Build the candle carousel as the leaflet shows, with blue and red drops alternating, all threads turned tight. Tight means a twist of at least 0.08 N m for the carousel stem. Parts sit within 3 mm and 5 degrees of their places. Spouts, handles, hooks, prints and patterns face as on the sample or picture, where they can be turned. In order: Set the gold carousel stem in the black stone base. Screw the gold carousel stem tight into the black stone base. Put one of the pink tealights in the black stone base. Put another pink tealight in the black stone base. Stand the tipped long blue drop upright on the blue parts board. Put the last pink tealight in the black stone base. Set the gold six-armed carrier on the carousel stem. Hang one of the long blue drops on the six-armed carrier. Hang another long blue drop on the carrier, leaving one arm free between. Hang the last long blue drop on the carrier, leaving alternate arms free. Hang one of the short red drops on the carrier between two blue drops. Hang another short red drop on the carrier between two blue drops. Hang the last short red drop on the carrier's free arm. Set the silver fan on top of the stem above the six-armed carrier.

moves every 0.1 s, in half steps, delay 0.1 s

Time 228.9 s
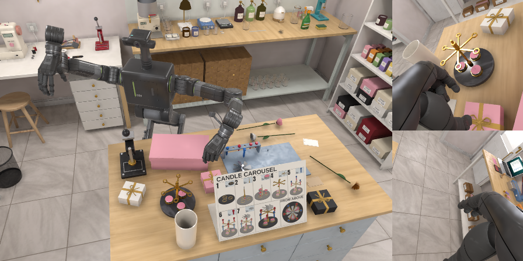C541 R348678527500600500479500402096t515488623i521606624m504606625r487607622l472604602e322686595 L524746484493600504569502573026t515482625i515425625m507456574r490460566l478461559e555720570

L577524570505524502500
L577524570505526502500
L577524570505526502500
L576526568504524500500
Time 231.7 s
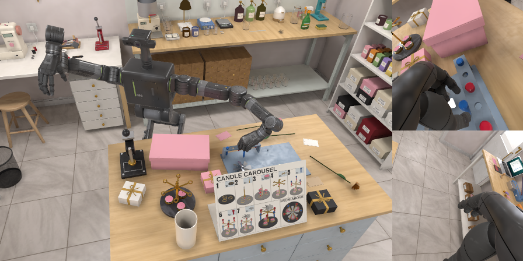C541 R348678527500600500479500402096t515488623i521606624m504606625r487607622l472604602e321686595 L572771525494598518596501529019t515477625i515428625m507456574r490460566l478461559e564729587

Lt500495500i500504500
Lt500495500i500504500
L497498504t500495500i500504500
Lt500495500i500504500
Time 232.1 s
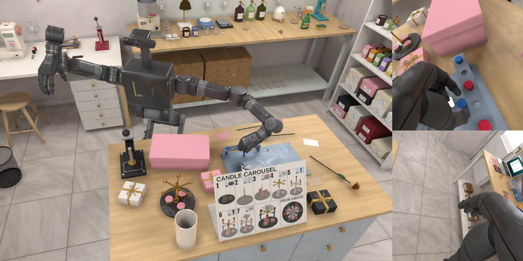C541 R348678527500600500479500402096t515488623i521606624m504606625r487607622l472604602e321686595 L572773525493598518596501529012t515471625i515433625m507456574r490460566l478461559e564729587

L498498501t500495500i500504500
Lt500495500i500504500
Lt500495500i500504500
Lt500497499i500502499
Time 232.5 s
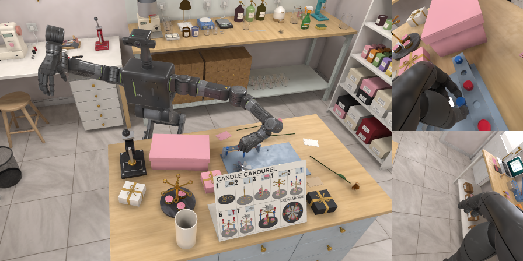C541 R348678527500600500479500402096t515488623i521606624m504606625r487607622l472604602e321686595 L572773525493598518596501529005t515466625i515437625m507456574r490460566l478461559e564729587

L500494500t501492497i501507498m500500499r500500498l501500499
L506482490t501487495i502512496m500500497r500500497l501500497
L512466476500498500500t501486495i502514496e483486455
L509450452500490500500m500500497r500500497l501500497e470474430
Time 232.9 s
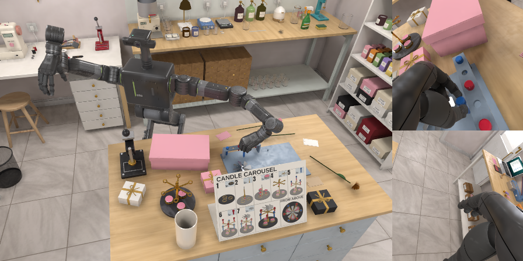C541 R348678527500600500479500402096t515488623i521606624m504606625r487607622l472604602e321686595 L573772525493598518596501529002t515464624i515437625m507456573r490460565l479461558e563729585

L499438433501482502500m500500497r500500497l501499497
L480436423503474501500m500500497
L460440419503468501500m500500497r500500497l500500498
L447446424503464501500m500500497r500500497l500500498
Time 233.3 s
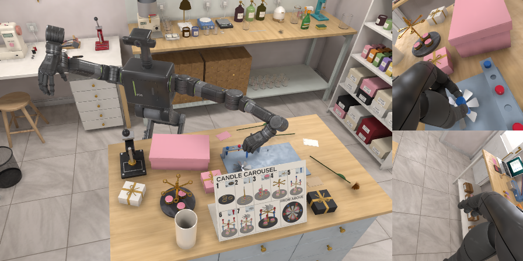C541 R348678527500600500479500402096t515488623i521606624m504606625r487607622l472604602e321686596 L573761512490598517592502540002t515464624i515438625m507456569r490460561l479460555e554723569

L438450429503464501500
L433456433503462501500m500500497r500499498l500499498
L428458436502462499500e506490512
L426462440503462501500e504488512
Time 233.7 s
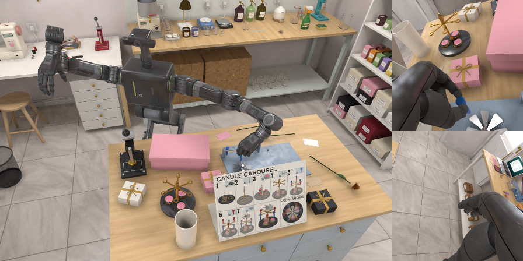C541 R348678527500600500479500402096t515488623i521606624m504606625r487607622l472604602e321686596 L561751496485597517578501562002t515464624i515438625m507456566r490460558l479460552e551719565

L422464441501462502500m500499498r500499499l500499499
L419468445501460502500
L417468449501460502500
L414470452500462504500r499499499
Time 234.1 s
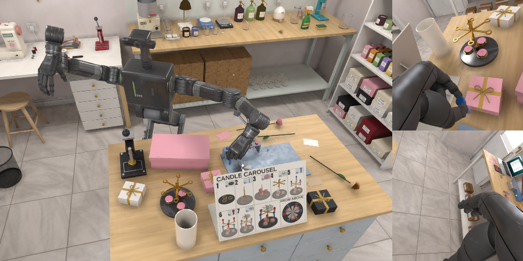C541 R348678527500600500479500402096t515488623i521606624m504606625r487607622l472604602e322686595 L545744483480597514558500581002t515464624i515438625m507455563r490459557l478459551e552717566

L412472453500462504500
L411474454499462503500
L412478456501462502500r500498499
L412482456502462504500e475474479
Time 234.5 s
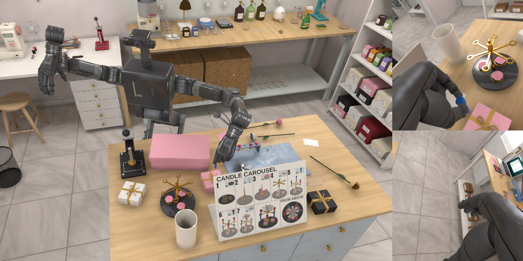C541 R348678527500600500479500402096t515488623i521606624m504606625r487607622l472604602e322686595 L526738472475597508534501594002t515464624i515438625m507455563r490458556l478459551e550715564

L412488456500462504500
L414498457499462503500
L421514460501464502500
L442526472501474502500
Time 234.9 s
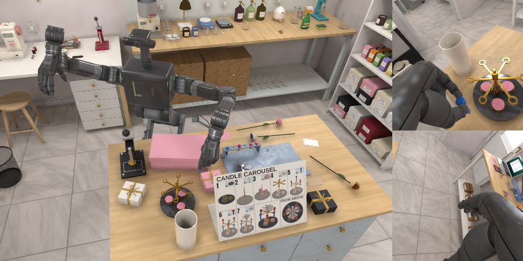C541 R348678527500600500479500402096t515488623i521606624m504606625r487607622l472604602e321686595 L508737462472596502507500600002t515464624i515438625m507455563r490457556l478459551e544711559

L468532485499486503500
L489522497
hold
hold
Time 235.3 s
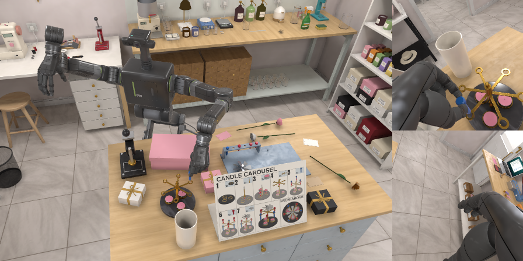C541 R348678527500600500479500402096t515488623i521606624m504606625r487607622l472604602e321686595 L500743458471596499495500600002t515464624i515438625m507455563r490457556l478459551e541711555

hold
hold
L499498503
Lt500488496i502514495
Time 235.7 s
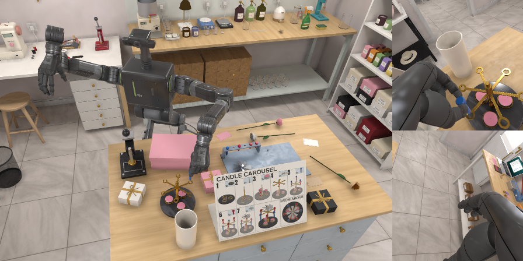C541 R348678527500600500479500402096t515488623i521606624m504606625r487607622l472604602e321686595 L500742458471596498495500600002t515464624i515438625m507455563r490457556l478459551e541711556

L500498504495498498500
L499498507489498497500
L498498510486500498500
L498500510488502499500
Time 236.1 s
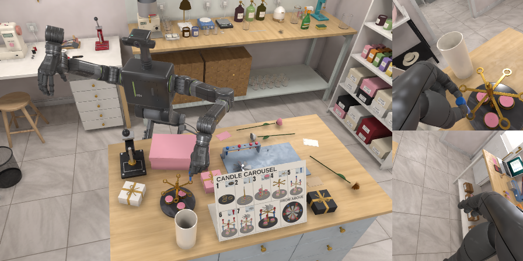C541 R348678527500600500479500402096t515488623i521606624m504606625r487607622l472604602e321686595 L500743458472596495494504600003t515465624i515438625m507455563r490457556l478459551e543711557

L499508507493500499500
L498516505
L497520504
L499520503
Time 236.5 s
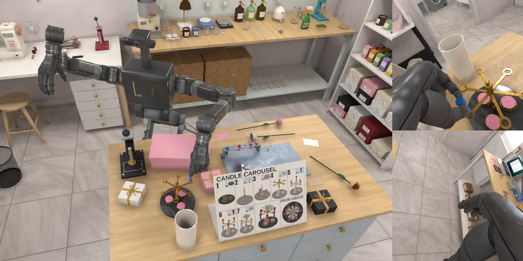C541 R348678527500600500479500402096t515488623i521606624m504606625r487607622l472604602e321686595 L500745459472595489494509599003t515465624i515439625m507455563r490457556l478459551e545713559

L499522503
L499526503
L499528503
L498532501e501502502
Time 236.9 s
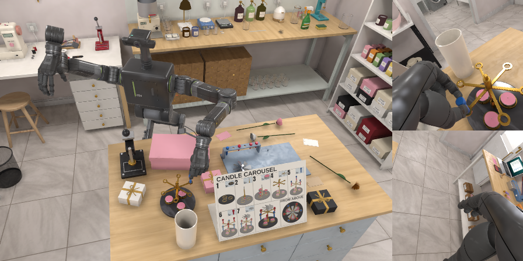C541 R348678527500600500479500402096t515488623i521606624m504606625r487607622l472604602e321686595 L500750459472595490494509599003t515465624i515439625m507455563r490457556l478459551e546715559

L499528503e502506499
L499518503e503508501
L499514503e501502502
L499514503e500502500
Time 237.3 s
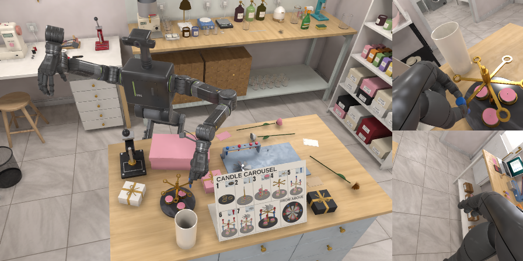C541 R348678527500600500479500402096t515488623i521606624m504606625r487607622l472604602e321686596 L500756459472595489494509599003t515465624i515439625m507455563r490457556l478459551e547717560

L498506501
L498498501
hold
hold
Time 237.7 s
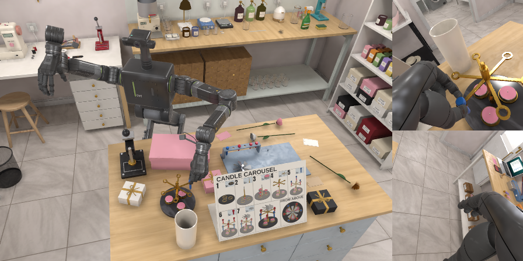C541 R348678527500600500479500402096t515488623i521606624m504606625r487607622l472604602e322686595 L500758459472595489494509599003t515465624i515439625m507455563r490457556l478459551e547717560

hold
hold
L500496504
Lt502487496
hold
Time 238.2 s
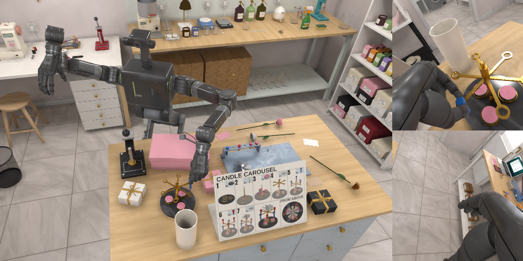C541 R348678527500600500479500402096t515488623i521606624m504606625r487607622l472604602e321686595 L500758459472595490494509599003t515465624i515439625m507455563r490457556l478459551e547717560

hold
Lt500492498i501507498
L499498503500498500500t500499500i500501500
Lt500501500i500499500
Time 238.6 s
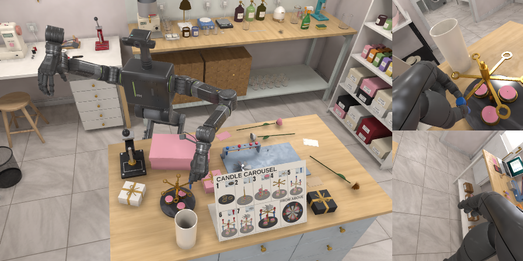C541 R348678527500600500479500402096t515488623i521606624m504606625r487607622l472604602e321686595 L500758459472595489494509599003t515465625i515438625m507455563r490457556l478459551e547717560

Lt500501500i500498500
Lt500502500i500498500
Lt500502500i500498500
Lt500510500i500492500m500500502r500501502l500501502
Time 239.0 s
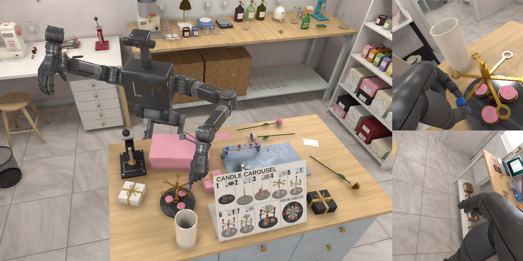C541 R348678527500600500479500402096t515488623i521606624m504606625r487607622l472604602e321686595 L500758459472595489493509599007t515467625i515436625m507455563r490457556l478459551e547717560

L499494503t500514500i500487500m500502507r500502506l500502505
L499486503i500490500m499502507r500501504l500501504
L499478503i500495500m499501508r500502506
L499472503r500501505l501500502
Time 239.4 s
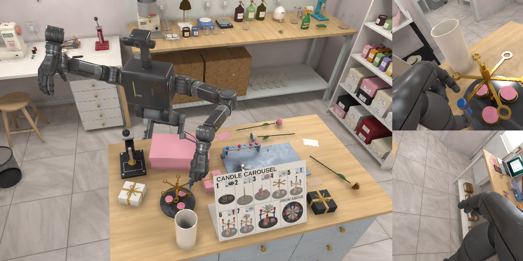C541 R348678527500600500479500402096t515488623i521606624m504606625r487607622l472604602e321686595 L500757459472595489493509599025t515480625i515424625m506457569r490458561l478460555e547717560

L500472504m500500504
L508474516m500500502l500500502
L522476534500498500500r500500501l500500502
L539480557502496499500
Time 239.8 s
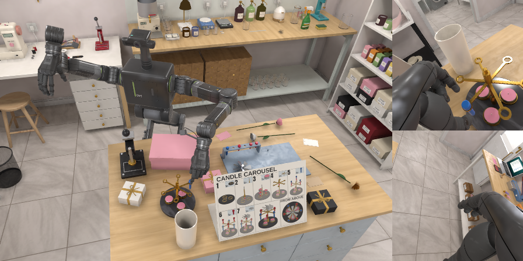C541 R348678527500600500479500402096t515488623i521606624m504606625r487607622l472604602e321686595 L502752461472595489493509599026t515482625i515424625m506457574r490459565l478460557e547716561

L553488576504494498500
L562496587504494500500l500500501
L562502589504494500500
L562504589504494500500
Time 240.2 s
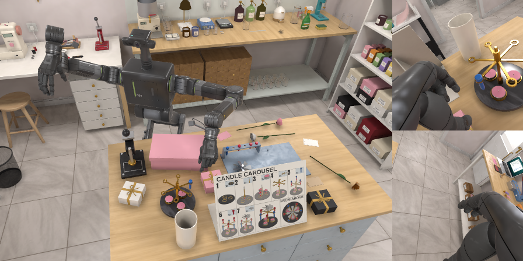C541 R348678527500600500479500402096t515488623i521606624m504606625r487607622l472604602e321686595 L513750477473596490489507599026t515482625i515424625m506457574r490459566l478460559e557719573

L562506587504494500500
L562506589504494500500l501501501
L562508587504494500500
L562510589506494499500
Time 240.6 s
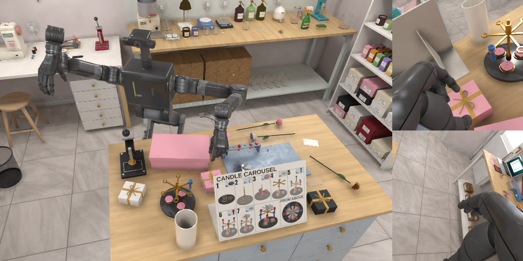C541 R348678527500600500479500402096t515488623i521606624m504606625r487607622l472604602e322686595 L527752495474596491484505599026t515482625i515424625m506457574r490459566l479461559e565727591

L562514587506496499500e510550583
L561518586504496500500e505556583
L557522583504494500500e499552580
L555532580506494499500e493548573
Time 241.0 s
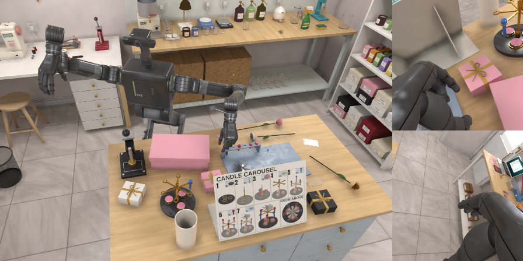C541 R348678527500600500479500402096t515488623i521606624m504606625r487607622l472604602e321686595 L540756513474596492480502598026t515482625i515424625m506457574r490460566l479461560e568738609

L548536570504496498500
L531538547502498499500
L517534525502498499500
L505522509
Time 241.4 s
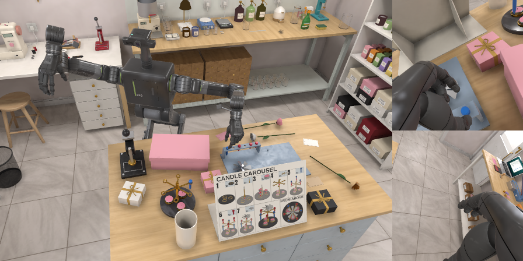C541 R348678528500600500479500402096t515488623i521606624m504606625r487607622l472604602e321686595 L549764526474596494477501597026t515482625i515424625m506457574r490460566l479461560e566747623

hold
hold
hold
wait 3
L498498496
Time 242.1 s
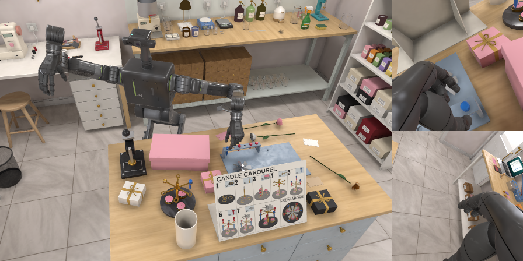C541 R348678527500600500479500402096t515488623i521606624m504606625r487607622l472604602e321686595 L550766526475597494477500597026t515482625i515424625m506457574r490460566l479461560e566748625

hold
L496498497
hold
hold
hold
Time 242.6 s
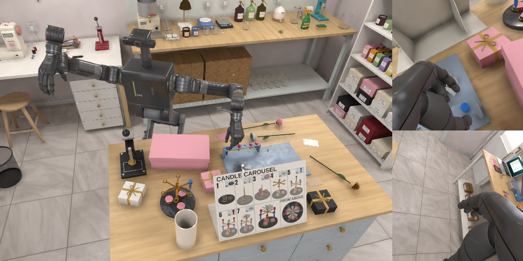C541 R348678527500600500479500402096t515488623i521606624m504606625r487607622l472604602e321686595 L549766526475597494477500597026t515482625i515424625m506457574r490460566l479461560e566747625

L498510501t500494500i500505500
L498520501
L498524501t500494500
L497520499t500495500i499504500
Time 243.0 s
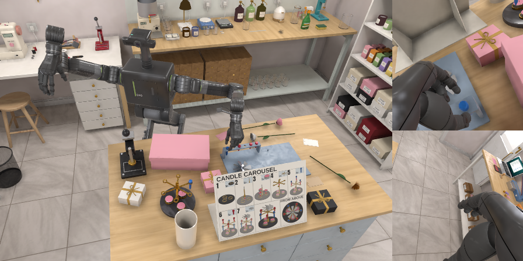C541 R348678527500600500479500402096t515488623i521606624m504606625r487607622l472604602e321686595 L549769526475597494477500597019t515477625i515428625m506457574r490460566l479461560e566747626

L497512499t500495500i499504500
Lt500495500i500505500
Lt500495500i500505500
Lt500495500i500505500
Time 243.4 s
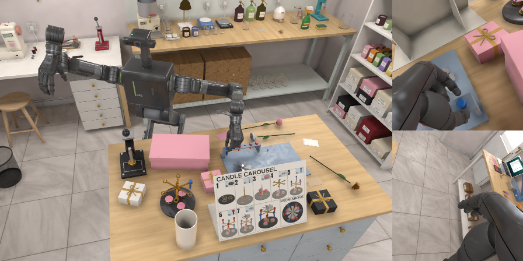C541 R348678527500600500479500402096t515488623i521606624m504606625r487607622l472604602e321686595 L549771526475597494477500597012t515472625i515432625m506457574r490460566l479461560e565748627

Lt500494500i500505500
Lt500494500i501505500
Lt500494499i501505500
Lt500499499i501506500
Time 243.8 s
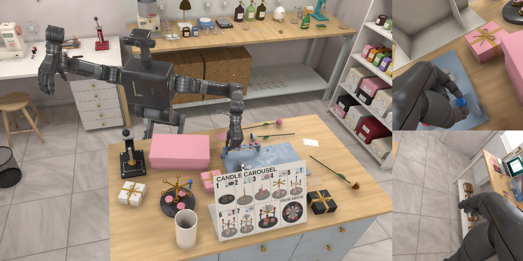C541 R348678528500600500479500402096t515488623i521606624m504606625r487607622l472604602e321686595 L549771526475597494477500597004t515467625i516437626m506457574r490460566l479461560e565748627

Lt500493498i500505499l500500499
Lt501488496i501510496m500500497r500500497l500500498
Lt501482494i502513494l501500497
Li502513495m500500497r500500497
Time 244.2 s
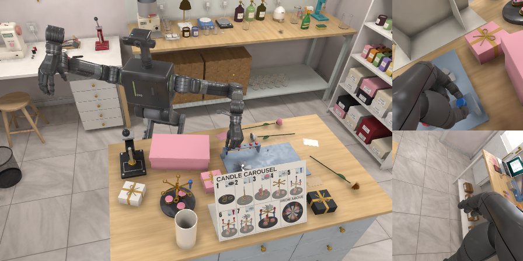C541 R348678527500600500479500402096t515488623i521606624m504606625r487607622l472604602e321686595 L549771526475597494477500597004t515467625i515439626m506457573r490460564l479461558e565748627

L497496499t501488496i502509497m500500497r500500497l501499497
L499494498t500492498i501506499m500500497r500500497
L499478498i501506498m500500497l500500498e501502493
L497460499t501490498i501508498m500500497r500500497l500500498e502498487
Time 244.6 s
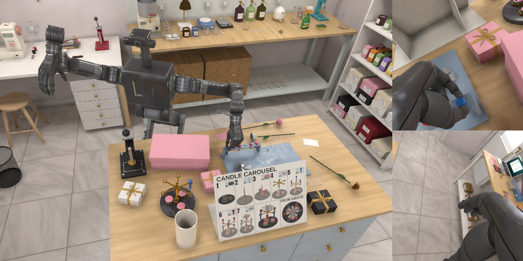C541 R348678527500600500479500402096t515488623i521606624m504606625r487607622l472604602e321686595 L550770526475597494477500597003t515466625i516439626m506456569r490460561l479460555e565748627

L496448500t501492498i501506498m500500497l500500498e504494482
L496444500m500500497r500499498e505490479
L496444497t501493498m500499498l500499499e505488475
L493442490500498500500r499498499
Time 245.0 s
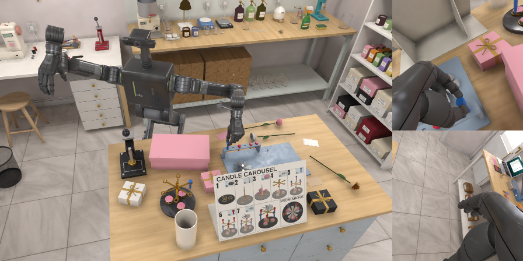C541 R348678527500600500479500402096t515488623i521606624m504606625r487607622l472604602e321686595 L549760526475597494477500597003t515465625i516438625m506456566r490459558l479460553e566747623

L474444468500492500500
L457448444502488499500
L443454421502484499500
L438462415500482500500
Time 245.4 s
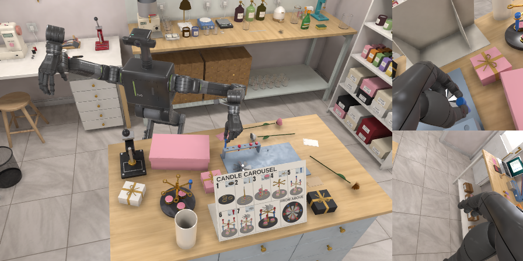C541 R348678528500600500479500402096t515488623i521606624m504606625r487607622l472604602e321686595 L544749518475597493471500596003t515465625i516438625m506455565r490458558l479459553e568740614

L437468413500482500500
L437470413500480500500
L436472412499480498500
L434474413497480499500i501508498
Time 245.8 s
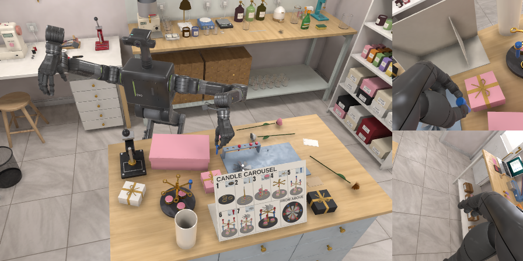C541 R348678527500600500479500402096t515488623i521606624m504606625r487607622l472604602e321686595 L531743499476597490458499591003t515465625i516438625m506455565r490458558l479459553e566728594

L434476413498480501500e456446408
L435478414500480500500e449446411
L438476415499480498500t501491497i501509497l500499499e441452413
L435480414499482498500t501493498i500508498m500500499r500499499e433460415
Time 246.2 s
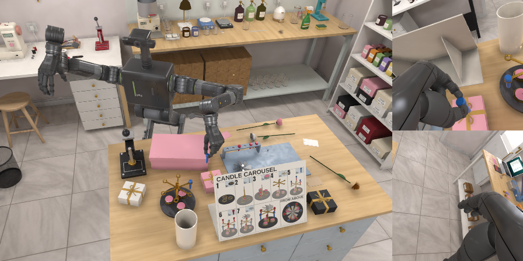C541 R348678527500600500479500402096t515488623i521606624m504606625r487607622l472604602e321686595 L517738480478597487446499584003t515465625i516438626m506455565r490458558l479459553e557716574

L435482414497482499500t501491497i501509497e423460418
L435482414498480501500t501489497i501510497
L437484413498480501500t501488496i502512496m500500499r500500499
L437488413497480499500t502487496i502513496l500500499
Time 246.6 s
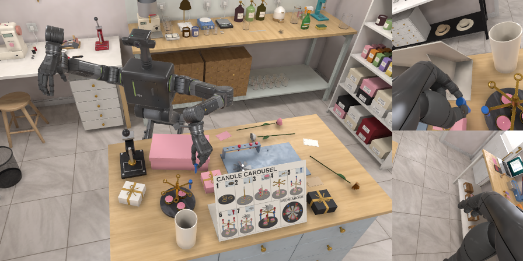C541 R348678527500600500479500402096t515488623i521606624m504606625r487607622l472604602e321686595 L504735461480597484435499576003t515465625i516439625m506455564r490457557l478459552e541708556

L437494413499480498500t501485495i502514495
L438498415499480498500
L447508429498484501500
L455516440498486501500t502485495
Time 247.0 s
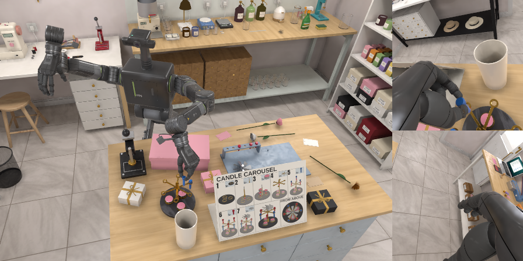C541 R348678527500600500479500402096t515488623i521606624m504606625r487607622l472604602e321686595 L491735443483597481425499566002t515465624i515439625m506455563r490457556l478459551e516705541

L466522452497488499500
L477530469499492498500
L489532483
L498518496t502488497i502511497
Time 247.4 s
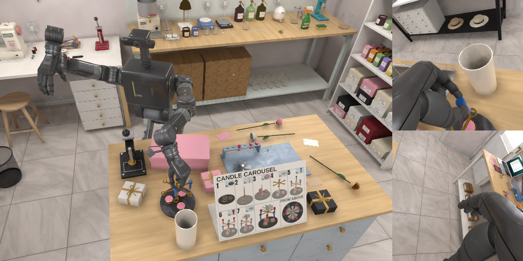C541 R347678527500600500479500402096t515488623i521606624m504606625r487607622l472604602e321686595 L484741434484597480420499560002t515465624i515439625m506455563r490457556l478459551e493709535

L503504501t501493498i501507498
Li501506498l501500501
Lm500500501r500500501
L500498504
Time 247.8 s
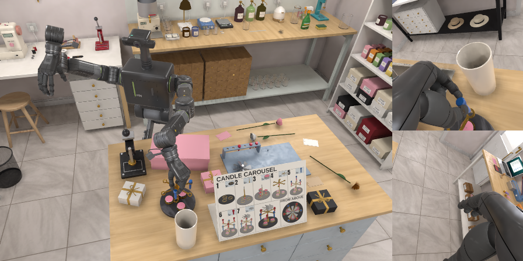C541 R348678527500600500479500402096t515488623i521606624m504606625r487607622l472604602e321686596 L484742433485597480420500560003t515465625i515438625m506455563r490457556l478459551e491711534

Ll500500501
L502498504497498499500
hold
L501502506496500497500
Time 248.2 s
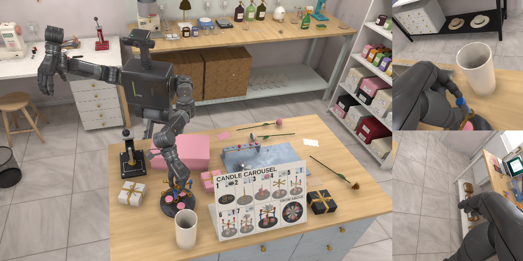C541 R348678527500600500479500402096t515488623i521606624m504606625r487607622l472604602e321686595 L484742433485597479420501560003t515465625i515438625m506455564r490457557l478459552e492711534

L501510506
L500518504
L502520504e509502500
L501520502
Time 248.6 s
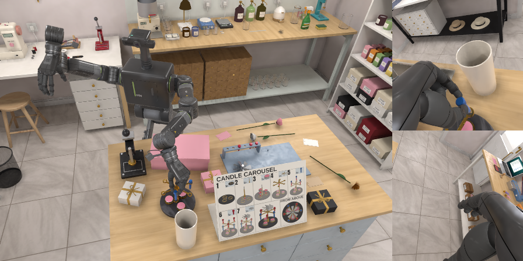C541 R348678527500600500479500402096t515488623i521606624m504606625r487607622l472604602e321686595 L484745434486597478420502560003t515465625i515438625m506455564r490457557l478459552e496711534

L501522502
L499528503
L499532503
L501532502
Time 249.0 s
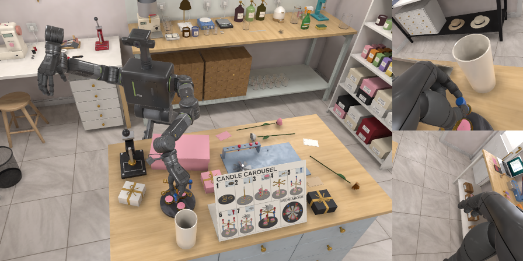C541 R348678527500600500479500402096t515488623i521606624m504606625r487607622l472604602e321686596 L484751433486597478420502560003t515465625i515438625m506455564r490457557l478459552e497713534

L501526502
L500518504
L500514504
L501512502
